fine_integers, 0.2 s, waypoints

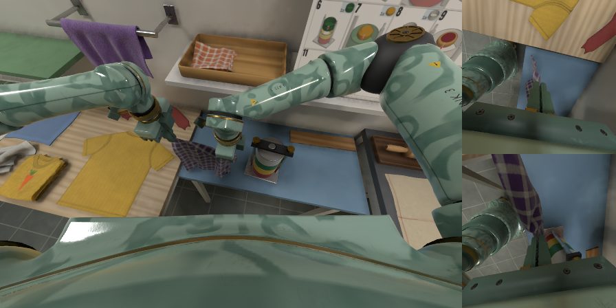R 356 -1 212, 12 -5 -99, 96 -23 13, 2. L 392 189 255, 9 -9 -99, 97 -21 11, 2. Base. Camera 105 0 663, 48 0 -88, -1 -100 0
35631,-65,21171,23780,18761,1020,201,39150,18929,25513,23419,18910,201,171,0,0,0

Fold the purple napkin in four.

31722,617,22856,23824,18813,974,0,35270,19543,27323,23877,19306,-425,0,2,15,10
